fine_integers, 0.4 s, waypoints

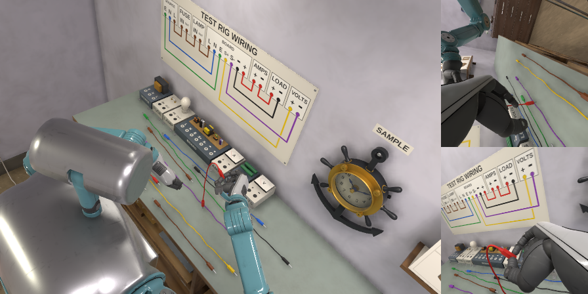R 490 12 257, 3 86 -50, 100 0 5, 0, tips 17 35 106, 19 57 108, 6 44 65. L 415 153 137, 56 0 -83, 0 100 0, 16, tips 15 -25 124, 15 -68 125, 6 -43 74. Base. Camera -49 -419 1136, 52 44 -73, 74 -65 13
48985,1248,25672,-15756,-16231,-9628,46,1747,3501,10636,1874,5656,10840,641,4439,6474,41542,15291,13688,-32,25460,12,1574,1478,-2504,12418,1531,-6822,12548,629,-4335,7393,0,0,0

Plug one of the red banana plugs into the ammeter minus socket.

48984,1252,25622,-15758,-16231,-9626,32,1758,3831,10493,1943,5366,10637,641,4450,6479,43706,11519,10892,-211,25466,-693,953,1544,-3073,12361,1597,-6250,12492,625,-4334,7402,-14,13,-1
